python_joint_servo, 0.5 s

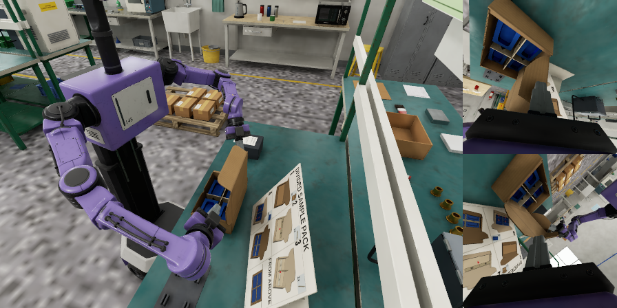R joints 77 34 99 38 10 -122 -26, 603 -208 236, -24 89 -38, -86 -2 52, 0. L joints 57 56 116 117 -96 -65 27, 532 113 185, 43 -48 -77, 75 67 1, 0. Torso joints 797. Base. Camera 861 -582 820, -37 68 -63, 88 47 0
right.servo_j([1.351, 0.594, 1.723, 0.656, 0.182, -2.121, -0.449])
right.gripper.move(0.000)
left.servo_j([0.987, 0.977, 2.019, 2.036, -1.671, -1.140, 0.468])
left.gripper.move(0.000)
torso.move(0.797)
base.move(0.000, 0.000, 0.000)

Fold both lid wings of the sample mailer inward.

right.servo_j([1.467, 0.415, 1.635, 0.583, -0.309, -1.946, -1.052])
left.servo_j([0.989, 0.969, 2.017, 2.031, -1.671, -1.143, 0.468])
